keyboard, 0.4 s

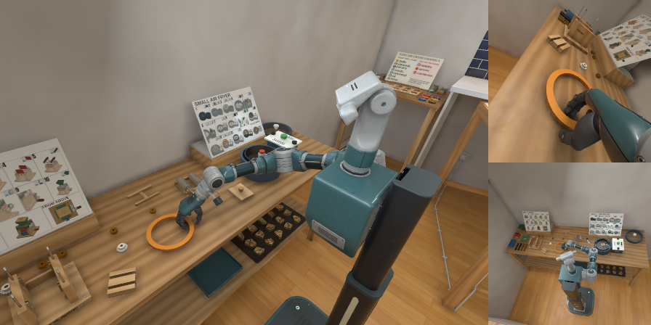R -178 796 729, 0 100 1, -91 0 -42, 33, tips 15 23 124, 24 71 125, 6 71 125, -10 40 66, -21 39 60. Base. Camera 815, 3 55 83, 100 -5 0

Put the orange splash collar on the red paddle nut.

> x15 thumb 0 5 0 index 0 -7 0 middle 0 -7 0
